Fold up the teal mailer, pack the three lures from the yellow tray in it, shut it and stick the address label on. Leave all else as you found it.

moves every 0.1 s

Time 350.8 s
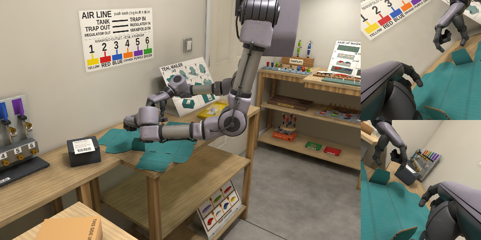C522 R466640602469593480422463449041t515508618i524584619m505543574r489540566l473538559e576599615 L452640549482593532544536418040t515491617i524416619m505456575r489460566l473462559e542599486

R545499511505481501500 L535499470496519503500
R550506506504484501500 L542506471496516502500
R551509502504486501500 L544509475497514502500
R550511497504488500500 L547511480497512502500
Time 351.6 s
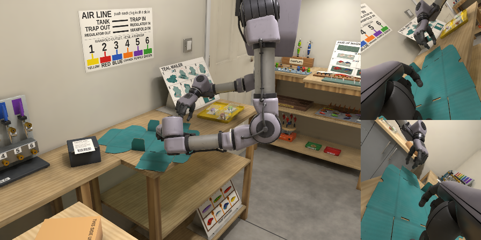C522 R507647601474595482447470420041t515508618i524584619m505543574r489540566l473538559e606596622 L488647531486595529508530405040t515491617i524416619m505456575r489460566l473462559e566597466

R518519495500497500500 L519519496499503500500
R506514498 L506513499
hold
L500501500
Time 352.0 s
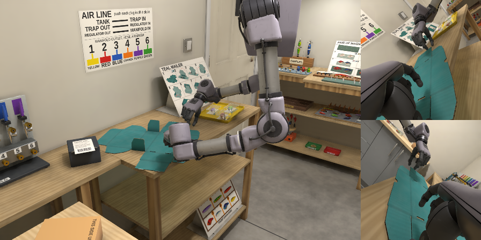C522 R512652599475595481450470419041t515508618i524584619m505543574r489540566l473538559e608595620 L493652529486595529505530405040t515491617i524416619m505456575r489460566l473462559e570596466

hold
hold
hold
R500505499 L501505500
R501510499 L502509500
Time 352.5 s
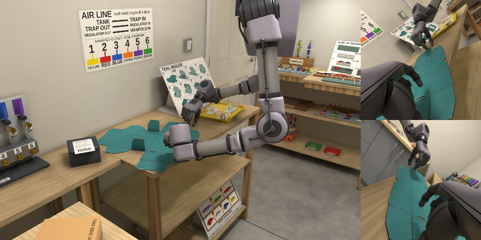C522 R511653599475595481450470419041t515508618i524584619m505543574r489540566l473538559e608595619 L494653529487595529505530405040t515491617i524416619m505456575r489460566l473462559e570596466

R501512498 L502512500
R501511498 L501511501
R500507496 L501507504
R499502494 L501502506
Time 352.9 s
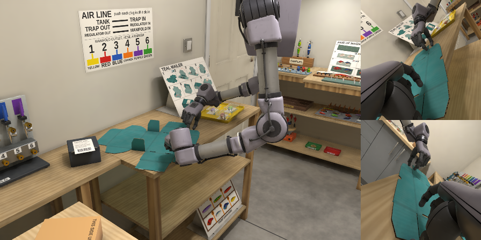C522 R512657598475595481450470419040t515508617i524584619m505543574r489540566l473538559e607596617 L494657531487595529505530405040t515491617i524416619m505456575r489460566l473462559e570597468

R499501493 L501500506
R499501493 L501499505
R499501496t500501500 L501500504
R499501497 L501500503
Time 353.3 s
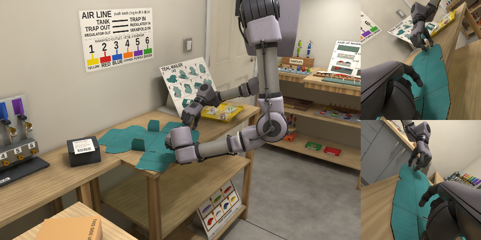C522 R511657596475595482450471419042t514507618i524584619m505543574r489540566l473538559e607596616 L495657532487595528505529404042t514493617i524416619m505456575r489460566l473462559e570597470

R500499498 L501498502t501498500
R500496498t502503499 L500495501
R500492498t502504499 L500492501t502497500
R499490497 L501490502t502496499
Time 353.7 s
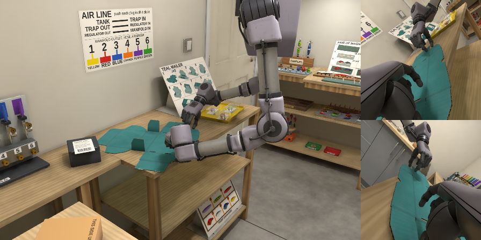C522 R511655596475595482450471419042t514507618i524584619m505543574r489540566l473538559e608596616 L495654532486595528505529404043t514494618i524416619m505456575r489460566l473462559e571597469

R499487496t502504499 L502487505
R498485494499501500500t502505499 L502486506t503495499
R496484492497506500500 L500484509503494498500t503494499
R493483490495512499500t503505498 L499483512505488496500
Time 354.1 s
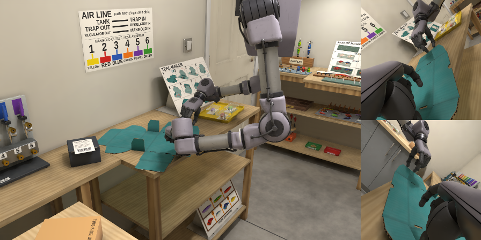C522 R510648594474595481445470422042t514506618i524584619m505543574r489540566l473538559e609596616 L495648534486595529511530405043t514494618i524416619m505456575r489460566l473462559e572597469

R492484487493516499500t503506498 L499485515506484496500t503493498
R491487484493517499500 L500488518506483496500
R491492481493518500500t504506499 L500492521506482496500t504493498
R490496480493519500500 L500497523506481496500t504495499
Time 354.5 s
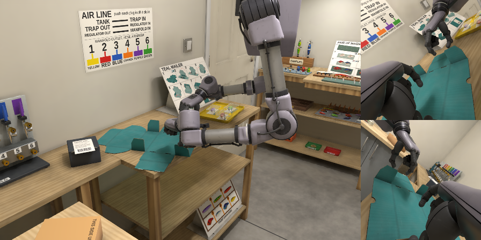C522 R507642588472594481427466440035t517514615i524584619m505543574r489540566l473538559e613595610 L494642541485594531535534413035t517486615i524416619m505456575r489460566l473462559e579596473

R490501481493519500500t501500501 L501501521506481497500t502499500
R491503483495517500500t499497502 L501503519505483498500t500502502
R493505484496516500500t498495503 L501505517503484498500t498504502
R494507486497514500500t497494503 L500507516503485499500t497505502
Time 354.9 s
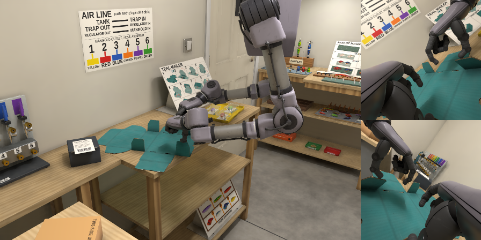C522 R503643581468593482415463462035t519514616i524584619m505543574r489540566l473538559e615595595 L495643549481593531557536426035t519486616i524416619m505456575r489460566l473462559e587596484

R495510487498511500500t497494502 L501509514502489499500t497506502
R496511489499507501500t496493501 L502511512501494500500t496506502
R497513493t498496500 L502513507500497500500t497506501
R499515498500501500500 L501515503t498504500
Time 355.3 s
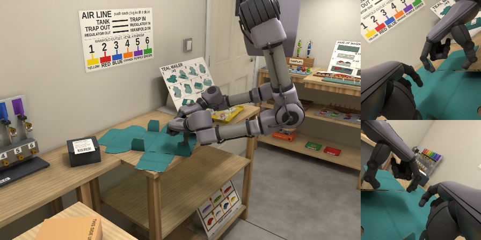C522 R501648578466593483412463470041t515508618i524584619m505543574r489540566l473538559e614595586 L495648553479593531563537432041t515492618i524416619m505456575r489460566l473462559e591595493

R500517500 L500517500
R501516501 L500516499
R501511501 L500512499
R500507501 L500507500
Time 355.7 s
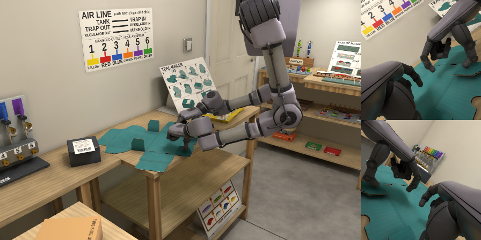C522 R502654578467593483412463470041t515507618i524584619m505543574r489540566l473538559e613595586 L495654553479593531563537432042t514493618i524416619m505456575r489460566l473462559e590595494

R499502500 Lt501500500
R500498501t500500499 L500497499t501499500
R502487506t500501500 L498487493500501500500
R504477514500498500500t500501500 L497477486500502501500
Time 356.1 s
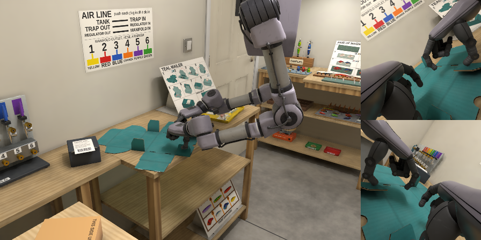C522 R502650580467593483412463470041t515508617i524584619m505543574r489540566l473538559e614595587 L495650551479593531562537431041t515492618i524416619m505456575r489460566l473462559e590595492

R506475523501493501500 L495475477500506501500
R509478529502488501500 L495478471499512501500t500499500
R509481530503483501500 L494481468497518502500
R508483531504479501500 L493483468497522503500
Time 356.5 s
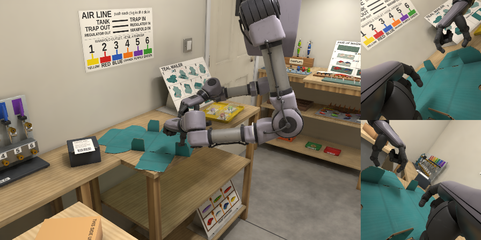C522 R506641591469593480421463452041t515508618i524584619m505543574r489540566l473538559e617595605 L493641539483593532546536419040t515491618i524416619m505456575r489460566l473462559e584595475

R500491538502480500500 L483492467499520501500
R491501546499484499500 L471501463500516499500
R485506551498487499500 L464506461501513498500
R484509550498489499500 L463509463501511498500
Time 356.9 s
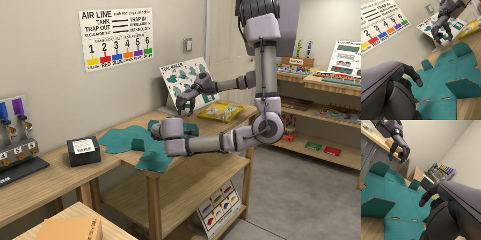C522 R503641610475593473434463435041t515508618i524584619m505543574r489540566l473538559e607593628 L481641524492593536527537411040t515491618i524416619m505456575r489460566l473462559e564594460

R485517545503488500500 L466517467498511501500
R486523536508487503500 L472522475494512506500
R491523522510489504500 L482523484493511509500
R495519511510492504500 L490520492493509509500
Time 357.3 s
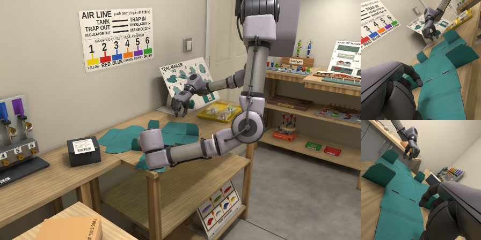C522 R498650624475594478447468422041t515508618i524584619m505543574r489540566l473538559e594593635 L470650514489594531509532406040t515491618i524416619m505456575r489460566l473462559e549594459

R499512504507495502500 L497513497495505505500
hold
R500501500501500500500 L500500500
hold
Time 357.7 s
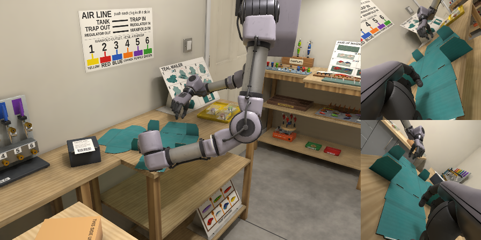C522 R498652625475595481450471419041t515508618i524584619m505543574r489540566l473538559e592593635 L469652514487595529505530405040t515491618i524416619m505456575r489460566l473462559e548594460

hold
R500505499 L500505501
R500509498 L500510501
R499512498 L500512502
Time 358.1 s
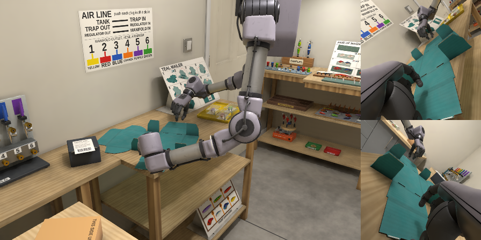C522 R498655624475595481450471419041t515508618i524584619m505543574r489540566l473538559e591594634 L469654514487595529505530405040t515491618i524416619m505456575r489460566l473462559e547595461

R498511497 L500511502
R498507495 L501507505
R499502494 L501502506
R499501493 L501500507
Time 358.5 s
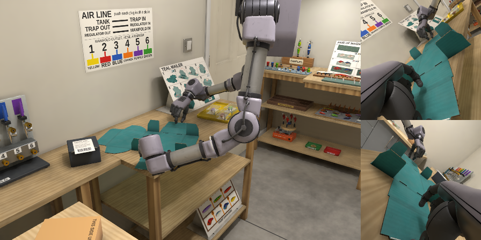C522 R497657622475595481450471419041t514508617i524584619m505543574r489540566l473538559e590595632 L470657516487595529505530405040t515491618i524416619m505456575r489460566l473462559e547595463

R499500493t501501500 L502500506
R499500495 L502500505
hold
R500499497 L501498503t502498499
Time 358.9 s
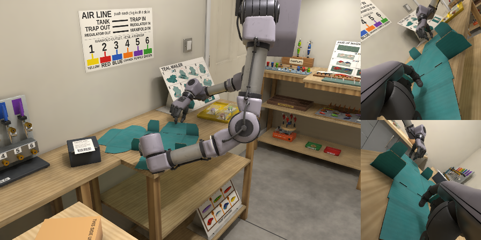C522 R497657621475595482450471418042t514507618i524584619m505543574r489540566l473538559e590595631 L470657517487595528505529404042t514493618i524416619m505456575r489460566l473462559e547596464

R500496497t502503499 L501496502
R499493497t503503499 L501493502
R499491497t503504499 L501491503t502496499
R499488496 L501489504t503495499
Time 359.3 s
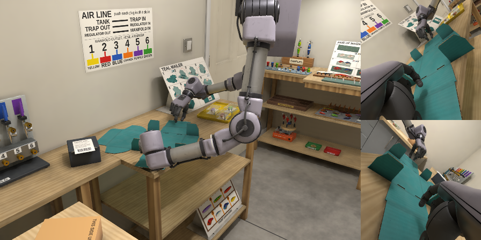C522 R497654621475595482450471418043t514506618i524584619m505543574r489540566l473538559e591595632 L470653518487595528505529404043t514494618i524416619m505456575r489460566l473462559e548596463

R498487494t503505498 L502487506501500500500
R497485492t503506498 L502486508t503494498
R497484490 L502485510t503493498
R497485487t503507498 L503485513t504493498
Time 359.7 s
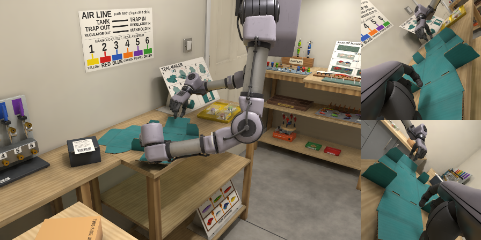C522 R496647618475595483450472418043t515506618i524584619m505543574r489540566l473538559e592594632 L471647520486595528505528404043t514494618i524416619m505456575r489460566l473462559e549595462

R497488487t503508498 L503488514t504492498
R499499494 L502499506
R501511503t503508498 L500510497t503492498
R502518507 L499518493
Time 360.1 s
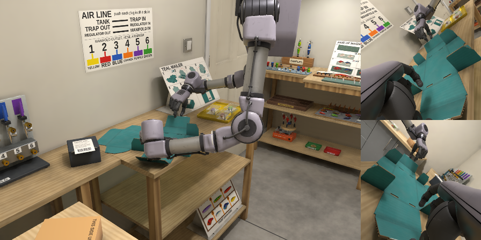C522 R496647619475595483450473418040t515509617i524584619m505543574r489540566l473538559e593594632 L471647520486595527505528404040t515491617i524416619m505456575r489460566l473462559e549595462

R502520507 L499520493
R503515510 L498516490
R503506512t503505499 L497510486503500500500t503495499
R502485501502497499500 L496505484509499497500
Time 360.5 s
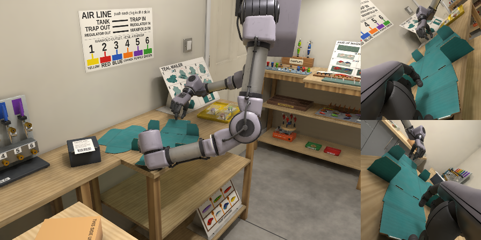C522 R498651623476595482450472418035t518514616i524584619m505543574r489540566l473538559e592594634 L469652514487594530505531405035t518486616i524416619m505456575r489460566l473462559e547595461

R500467485507493497500t499497501 L495501484514498495500t499503501
R499468474513488495500t498495502 L496500489511498497500t498505502
R500478468516485494500
R497489461514486494500t498498501
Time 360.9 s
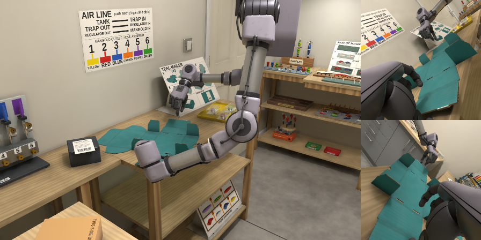C522 R498640612484599497465492407040t516509618i524584619m505543574r489540566l473538559e589595632 L468652511491590542508543410040t516491618i524416619m505456575r489460566l473462559e545594460

R493495453511489494500t499499500 Lt499501500
R489501447506494496500
R488506445
R488514448
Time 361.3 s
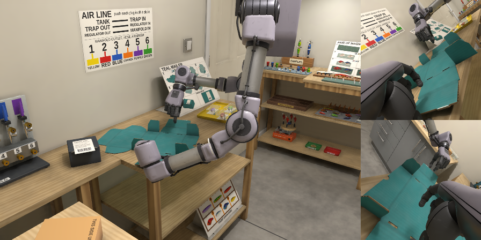C522 R493641590489599504471500404040t515508617i524584619m505543574r489540566l473538559e581600611 L468652511490590542508542410041t515492617i524416619m505456575r489460566l473462559e545594460

R489521454499500499500
R492525466
R495525479499500499500
R498516491
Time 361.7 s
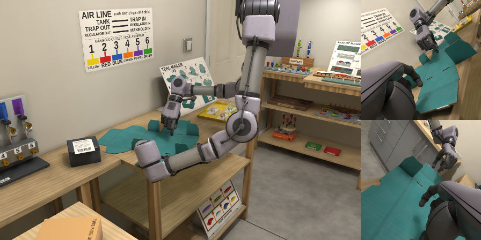C522 R490651578491600503472500404040t515508617i524584619m505543574r489540566l473538559e577601597 L468652511490590541508542410041t515492617i524416619m505456575r489460566l473462559e545594460

hold
hold
hold
R501506500 L500501501
R501512499 L500503502
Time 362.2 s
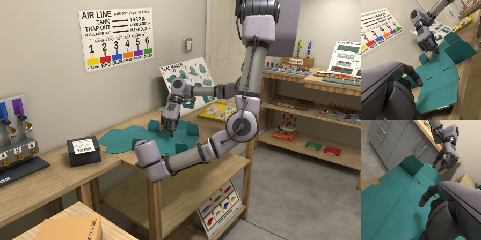C522 R490652577490599503471500404040t515508617i524584619m505543574r489540566l473538559e576601596 L468652511490590542508542410041t515492617i524416619m505456575r489460566l473462559e545594461

R501515499 L501504503
R500513500 L501505503
R500512500 L501506503
R500512500 L502505504
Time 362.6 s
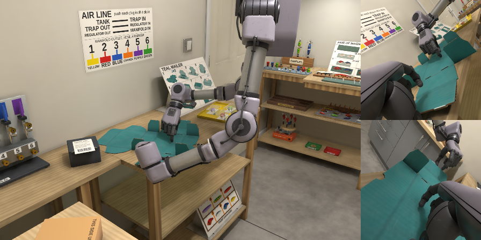C522 R490658577490599503472500404040t515508617i524584619m505543574r489540566l473538559e576601597 L469654513491590542508542410041t515492617i524416619m505456575r489460566l473462559e544595462

R500510500 L502503507
R500510500 L503501509
R501511500 L502500509
R501510500 L502499507
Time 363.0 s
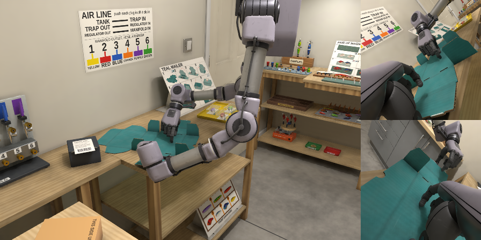C522 R490659577490599502472500404040t516508617i524584618m505543574r489540566l473538559e576600597 L470655516490590542508542410041t515492617i524416619m505456575r489460566l473462559e545595464

L501495504502501500500
Rt499501501i500499502 L502491501505501500500
Rt498501501 L502486501508501501500
L502483502509501501500
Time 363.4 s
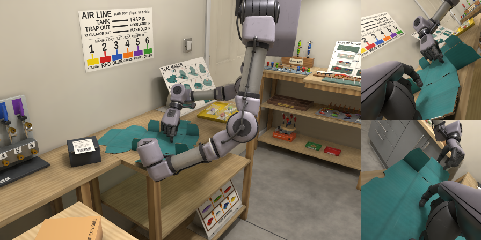C522 R490659577490600502472499404041t516508617i524584618m505543574r489540566l473538559e576600597 L470652518491588547507548413041t515492617i524416619m505456575r489460566l473462559e546595464

Rt498501501i500500502 L502481504506501501500
L502482506t500499500
L502480510
Rt498502501 L503477513
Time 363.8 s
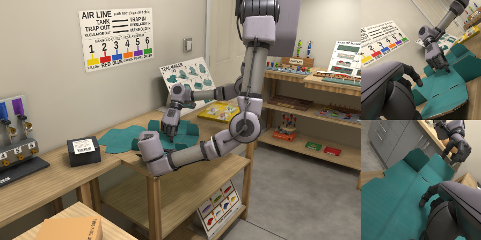C522 R490659577490600502471499404041t516508617i524584618m505543574r489540566l473538559e576600597 L471644521490585552506553415041t515492617i524416619m505456575r489460566l473462559e548595463

L504475517
L505473520501500500500
Rt497502501 L506474523
L506477525
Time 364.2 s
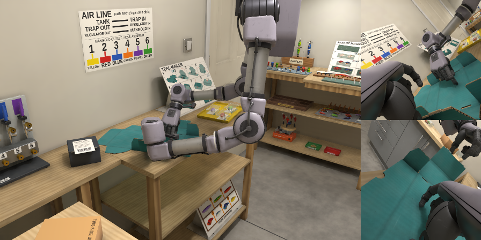C522 R490659577490600502471499404040t516508617i524584619m505543574r489540566l473538559e576600597 L474633529490585552506553415041t515492618i524416619m505456575r489460566l473462559e551596464

L507479529
Rt497502501i500501502 L507482530
L508486531
Ri500501501 L507489527
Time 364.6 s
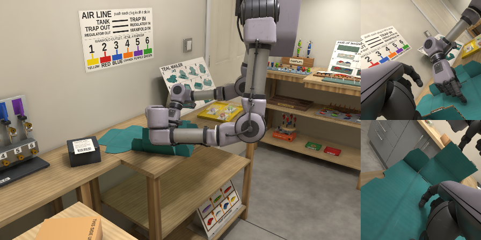C522 R490659577490600502471499404040t516508618i524583619m505543574r489540566l473538559e576600597 L477625542490585552506553415041t515492618i524416619m505456575r489460566l473462559e554598471

Rt497503500i500502501 L504487516t501499499
L501483504
L499480496
R501510500 L500482496499500500500
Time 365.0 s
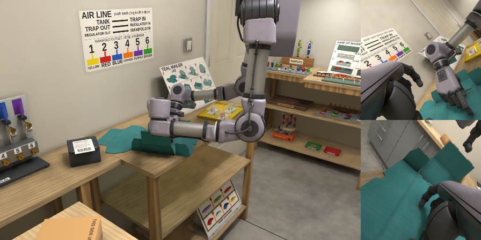C522 R490659577490600502471499404039t515509617i524584619m505543574r489540566l473538559e576600597 L478619546490585552506553415040t516491617i524416619m505456575r489460566l473462559e554599473

R501504500t497502500 L501495499494503501500t500500501
R501496501 L503509503489506501500
R502482506t499500500 L504515505487507501500t499501501
R503468513t502498500 L504516506486506502500
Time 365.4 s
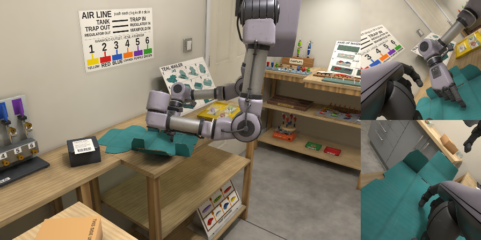C522 R490656578490600502471499404038t512511617i524585620m505543574r489540566l473538559e577601597 L479620546492591541499541409040t516491618i524416619m505456575r489460566l473462559e551599475

R505463524498501501500i500499499 L504516506486507502500
R507466534494503502500t502498500 L505516506486507502500
R508476544488506504500 L505517506486507501500
R508485550482509506500 L505518507486507501500
